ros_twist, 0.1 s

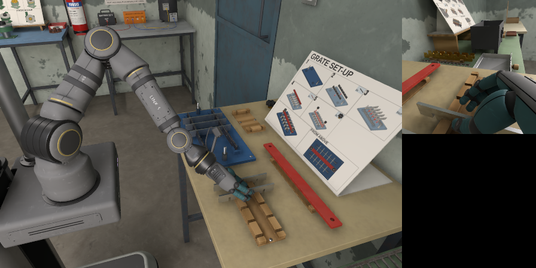R 509 -161 899, 75 0 -66, 0 -100 0, 20, tips 13 23 105, 20 56 106, 5 55 105. Base. Camera 260 -592 1408, 23 79 -57, 96 -28 -1

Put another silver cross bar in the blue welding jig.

twist: {linear: {x: 0.009, y: -0.001, z: -0.019}, angular: {x: 0.00, y: 0.00, z: 0.00}}
gripper: {position: 0.020}
thumb: {thumb_x: 0.000, thumb_y: 0.000, thumb_z: 0.000}
index: {index_x: 0.000, index_y: 0.000, index_z: 0.000}
middle: {middle_x: 0.000, middle_y: 0.000, middle_z: 0.000}
cmd_vel: {linear: {x: 0.000, y: 0.000}, angular: {z: 0.00}}
